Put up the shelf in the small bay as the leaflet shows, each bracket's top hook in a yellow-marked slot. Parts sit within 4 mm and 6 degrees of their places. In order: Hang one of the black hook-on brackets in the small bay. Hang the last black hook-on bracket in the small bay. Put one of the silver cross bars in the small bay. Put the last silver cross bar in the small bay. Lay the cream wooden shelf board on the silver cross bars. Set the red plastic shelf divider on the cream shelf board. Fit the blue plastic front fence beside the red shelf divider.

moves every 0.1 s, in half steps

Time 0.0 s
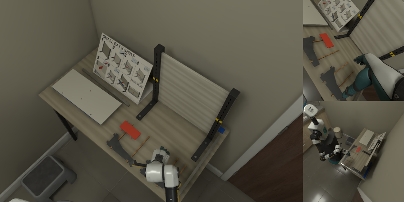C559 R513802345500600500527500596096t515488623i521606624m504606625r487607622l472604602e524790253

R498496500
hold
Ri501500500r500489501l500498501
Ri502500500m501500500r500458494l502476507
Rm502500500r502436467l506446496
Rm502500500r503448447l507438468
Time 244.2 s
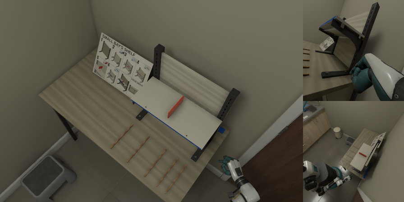C559 R601831355455569557495434575000t521544581i517548625m506543574r490540566l477538559e647836236

B490472514
B492478511
B494485508
B496492504
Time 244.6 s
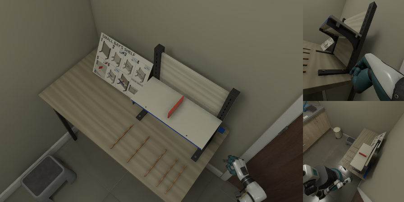C559 R607831355453569555492434575000t521544581i517548625m506543574r490540566l477538559e656836238

hold
hold
hold
hold
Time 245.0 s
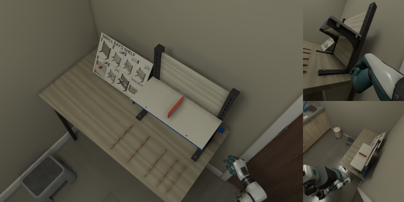C559 R607831355453569555492434575000t521544581i517548625m506543574r490540566l477538559e657836238

hold
hold
hold
hold
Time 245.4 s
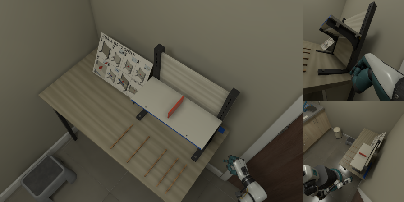C559 R607831355453569555492434575000t521544581i517548625m506543574r490540566l477538559e658835238

R509498521498498496500
R522500548495498491500
R537504574492498487500
R546504591490498483500
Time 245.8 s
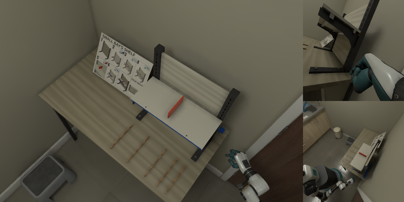C559 R612832363456573553488437577000t521544581i517548625m506543574r490540566l477538559e664833247

R553504600488498483500
R553502600488498483500
R539506590490500487500
R521508574493500491500
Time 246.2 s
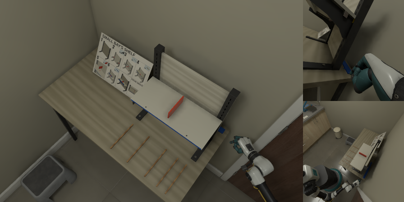C559 R623834385464582545480446582000t521544581i517548625m506543574r490540566l477538559e669826267

R501512554497500494500
R487512542
R480514533
R478514533
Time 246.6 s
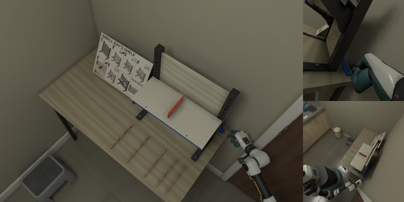C559 R621838394465583544479447582000t521544581i517548625m506543574r490540566l477538559e660827275

R480514533
R482512531
R488506518
hold
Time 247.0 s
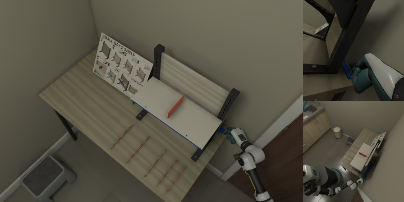C559 R618841399465583544479447582000t521544581i517548625m506543574r490540566l477538559e653827280

R500496498
hold
hold
R498496498
hold
